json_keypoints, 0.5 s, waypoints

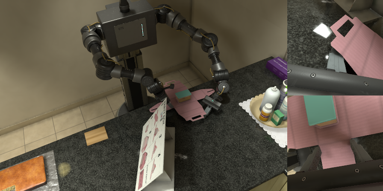R 553 74 35, 0 44 -90, 100 -1 0, 72. L 735 220 18, 35 -79 -50, -91 -41 0, 0. Camera 1531 -329 1217, -67 17 -72, 34 93 -10
{"right": {"points": [553.0, 21.3, 142.7, 507.5, 74.5, 35.0, 599.3, 73.4, 34.8]}, "left": {"points": [692.3, 314.8, 78.5, 725.6, 216.0, 18.1, 743.9, 224.3, 18.1]}}

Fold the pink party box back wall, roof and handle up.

{"right": {"points": [553.5, 0.8, 117.5, 514.6, 93.0, 40.2, 594.5, 92.2, 40.3]}, "left": {"points": [692.1, 315.1, 78.4, 725.5, 216.4, 18.1, 743.7, 224.6, 18.0]}}
